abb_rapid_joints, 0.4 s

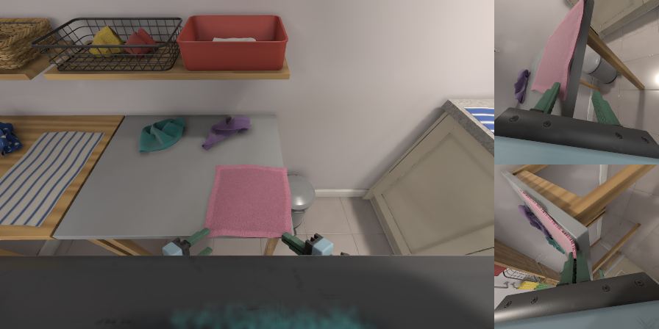R joints -17 27 -19 129 -146 27 86, 302 -115 18, 67 61 -43, -54 0 -84, 3. L joints -16 28 -21 123 -141 21 81, 302 122 -14, 67 -61 -42, -54 -1 -84, 61. Torso joints 485. Base. Head 0 52. Camera 130 0 581, 62 0 -79, 0 -100 0
T_ROB_R: MoveAbsJ [-16.6,27.2,-19.3,129.4,-146.1,27.4,85.9], vmax, fine, tool0;
T_ROB_R: g_MoveTo 3.0;
T_ROB_L: MoveAbsJ [-15.9,28.4,-20.6,123.2,-140.9,21.2,81.2], vmax, fine, tool0;
T_ROB_L: g_MoveTo 60.7;
Set_torso [485.4];
Set_base [0.0,0.0,0.0];
Set_head [0.0,51.9];

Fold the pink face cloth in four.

T_ROB_R: g_MoveTo 2.5;
T_ROB_L: MoveAbsJ [-17.5,29.2,-20.6,123.9,-140.5,20.7,80.6], vmax, fine, tool0;
T_ROB_L: g_MoveTo 60.4;
Set_base [0.0,0.1,0.0];
